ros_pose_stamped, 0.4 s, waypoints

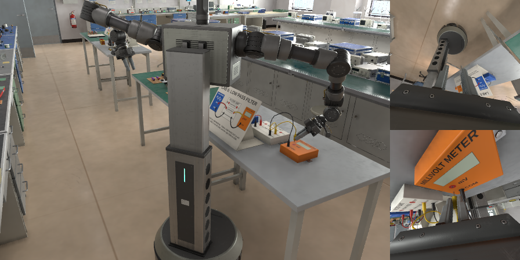R 205 -486 89, -24 70 -67, -95 -32 0, 12. L 177 531 372, -11 -43 -90, 97 -26 1, 30. Base. Camera -1416 -629 838, 83 38 -42, 41 -91 -1
right_pose: {position: {x: 0.2052, y: -0.4861, z: 0.0894}, orientation: {x: -0.742, y: 0.533, z: 0.331, w: 0.236}}
right_gripper: {position: 0.0116}
left_pose: {position: {x: 0.1770, y: 0.5305, z: 0.3720}, orientation: {x: 0.774, y: 0.591, z: -0.178, w: 0.143}}
left_gripper: {position: 0.0296}
base: {forward: 0.0000, left: 0.0000, turn_left: 0.000}

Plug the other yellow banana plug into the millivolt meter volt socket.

right_pose: {position: {x: 0.2048, y: -0.4860, z: 0.0857}, orientation: {x: -0.743, y: 0.534, z: 0.329, w: 0.235}}
right_gripper: {position: 0.0000}
left_pose: {position: {x: 0.1779, y: 0.5309, z: 0.3719}, orientation: {x: 0.774, y: 0.591, z: -0.178, w: 0.144}}
